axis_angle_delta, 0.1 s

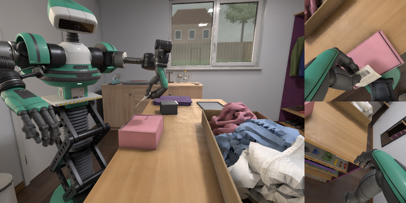R 462 -343 946, 1 -1 -100, 94 34 0, 78, tips 15 0 124, 21 93 126, 4 94 125, -12 94 121, -27 94 107. L 496 83 1000, -63 -32 -70, -62 -33 71, 0, tips 15 -41 123, 21 -52 125, 4 -52 125, -12 -48 122, -28 -50 109. Base. Camera 958 -490 1131, -60 77 -21, 79 61 -1

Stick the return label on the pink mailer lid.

right position: 0.0 0.0 0.0; gripper: 7.9; thumb: 0.0 0.1 0.0; index: 0.0 0.0 0.0; middle: 0.0 0.0 0.0; ring: 0.0 0.0 0.0; little: 0.0 0.2 0.0
left position: 0.3 -3.6 -1.0; rotation: -0.12 -0.41 -0.90 0.6; thumb: 0.2 -1.2 -0.5; index: -0.1 0.6 -0.2; middle: 0.0 0.4 -0.2; ring: 0.0 0.0 0.0
base: 0.0 0.0 0.0
